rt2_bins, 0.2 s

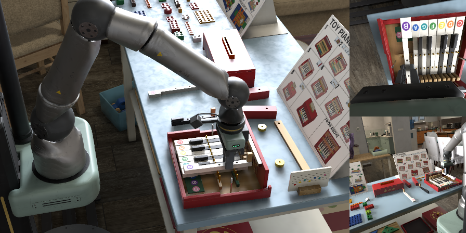R 473 -202 83, 0 0 -100, 5 100 0, 11. Base. Camera 122 -1170 1059, 17 76 -63, 98 -22 -1

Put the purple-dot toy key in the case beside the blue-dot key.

0 128 128 118 128 128 127 255 128 128 128
